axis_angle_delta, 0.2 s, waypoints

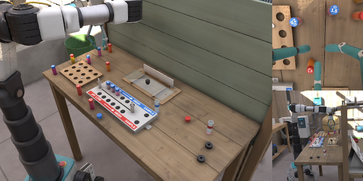R 548 -182 116, -1 0 -100, 51 -86 0, 36, tips 0 -24 199, 21 12 199, -21 12 199. Base. Camera -569 -773 814, 73 25 -64, 30 -95 -4

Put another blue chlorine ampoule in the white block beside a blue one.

position: 5.6 4.1 -0.2; rotation: 0.13 -0.99 0.03 0.5; gripper: 3.6; thumb: 0.0 0.1 0.0; index: -0.1 0.0 0.0; middle: 0.1 0.0 0.0
base: 0.0 0.0 0.0
